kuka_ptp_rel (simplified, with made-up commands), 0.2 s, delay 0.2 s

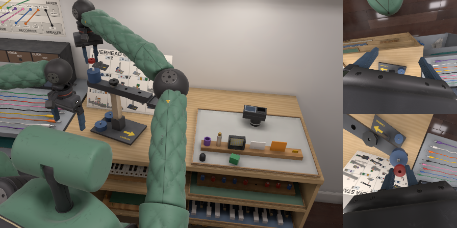R joints 118 -17 -84 55 -67 103 -151, 681 412 336, 0 -1 -100, -73 69 -1, 30. L joints 139 72 -100 141 129 -101 72, 393 301 237, 0 0 -100, 0 100 0, 110. Torso joints 472. Base. Camera -276 -446 966, 72 36 -59, 45 -89 2

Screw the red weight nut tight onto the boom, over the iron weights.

R: PTP_REL {A1 -0.39, A2 0.36, A3 -0.16, A4 1.08, A5 -0.14, A6 -0.44, A7 0.55}
R: GRIP(0.2)
L: PTP_REL {A1 -0.01, A2 0.09, A3 -0.01, A4 0.00, A5 -0.03, A6 -0.03, A7 -0.07}
